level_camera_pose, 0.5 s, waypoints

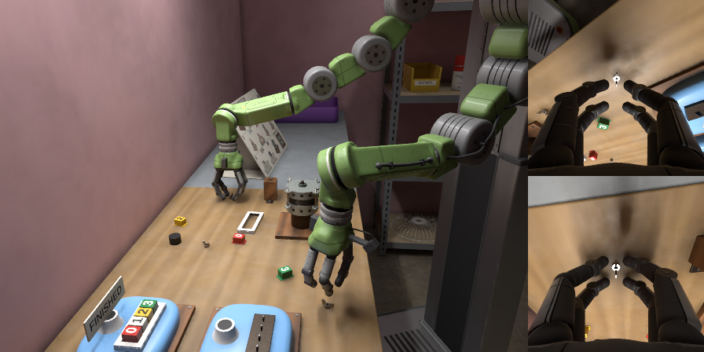R -131 546 1207, -2 100 -10, 97 -1 -23, 19, tips 19 -17 146, 18 18 146, -18 18 147, -18 -18 147. L 108 501 669, -8 99 6, -64 0 -77, 20, tips 18 18 147, 18 -18 147, -18 -18 146, -18 18 146. Base. Camera 563, -1 37 93, 100 4 0
R467637552498600490597499477019t500500500i500500500m500500500r500500500 L527625417492599506436500423020t500500500i500500500m500500500r500500500 B500500500

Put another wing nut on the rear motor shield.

R467636552497599490597500477008t500506500i500493500m500493500r500507500
